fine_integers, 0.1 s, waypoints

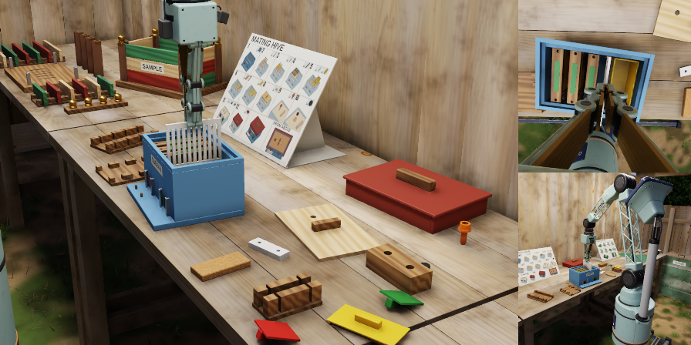R 419 -367 207, 0 0 -100, -67 -75 0, 3. Base. Camera -807 -1092 634, 84 39 -37, 42 -91 0
41899,-36725,20664,-29338,11201,-40,262,0,0,0

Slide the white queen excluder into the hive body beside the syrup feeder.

41899,-36724,19664,-29348,11201,36,0,8,-12,2
